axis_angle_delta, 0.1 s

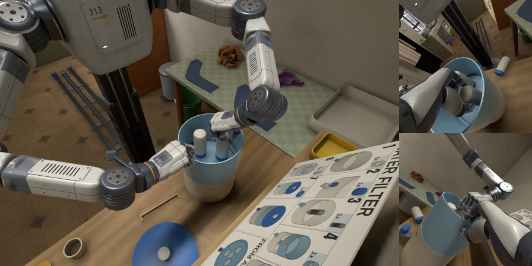R 514 -64 267, 0 57 -82, 0 82 57, 0, tips 14 38 123, 24 54 125, 5 53 125, -10 43 56, -22 42 51. L 530 79 255, 1 -1 -100, 94 34 0, 26, tips 15 -18 124, 15 -73 125, 7 -45 63, -10 -43 56, -22 -42 51. Base. Camera 803 -268 781, -49 44 -75, 68 73 -2

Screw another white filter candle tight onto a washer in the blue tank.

right position: 0.0 0.0 0.0; rotation: 0.92 -0.38 0.09 0.3; gripper: 0.0; thumb: 0.1 1.7 -0.7; index: -0.2 -0.9 -0.4; middle: 0.0 -0.9 -0.5; ring: 0.0 -0.1 0.0; little: 0.1 0.0 0.0
left position: 0.0 0.1 -0.1; rotation: 0.02 0.00 -1.00 25.5; gripper: 1.1; thumb: 0.1 -1.8 -0.3; index: 0.2 1.7 -0.4; middle: 0.0 0.0 0.0; ring: 0.0 0.0 0.0; little: 0.0 0.0 0.0
base: 0.0 0.0 0.0
